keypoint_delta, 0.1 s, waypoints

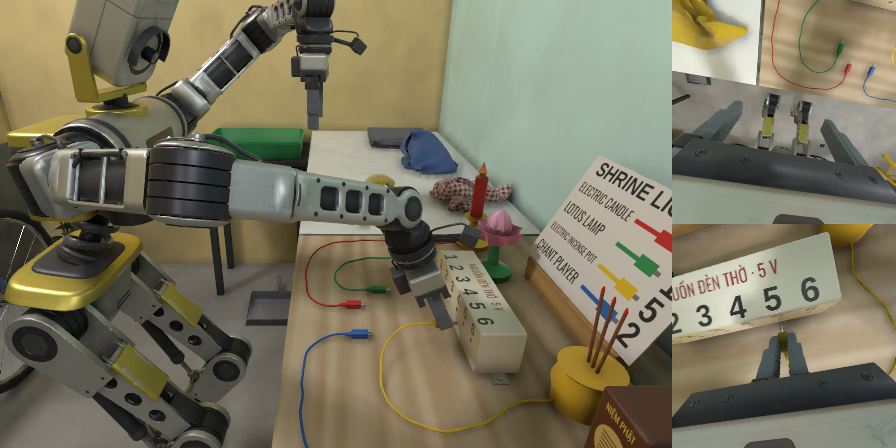R 176 426 582, 42 91 1, 2 0 -100, 12. L -39 170 896, 0 100 0, -3 0 -100, 110. Base. Camera 478, 1 41 91, 100 -1 0

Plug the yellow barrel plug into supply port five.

R506501499501500488500500511 B500500500
